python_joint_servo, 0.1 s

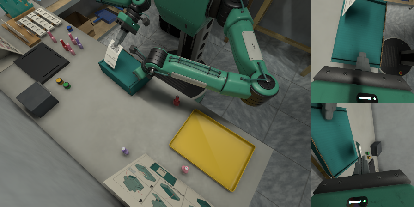R joints 94 26 -85 135 -136 108 10, 504 -54 179, 82 -1 -58, 58 -1 82, 0. L joints 86 47 -85 116 101 -63 -25, 511 82 83, 0 -54 -84, -100 1 -1, 0. Torso joints 456. Base. Camera 832 481 752, -33 -31 -89, -67 74 -1
right.servo_j([1.644, 0.456, -1.481, 2.364, -2.374, 1.877, 0.179])
right.gripper.move(0.000)
left.servo_j([1.504, 0.825, -1.476, 2.028, 1.769, -1.104, -0.435])
left.gripper.move(0.000)
torso.move(0.456)
base.move(0.000, 0.000, 0.000)

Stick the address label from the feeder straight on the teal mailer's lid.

right.servo_j([1.701, 0.392, -1.557, 2.339, -2.345, 1.851, 0.264])
left.servo_j([1.498, 0.821, -1.485, 2.026, 1.760, -1.103, -0.433])
torso.move(0.458)
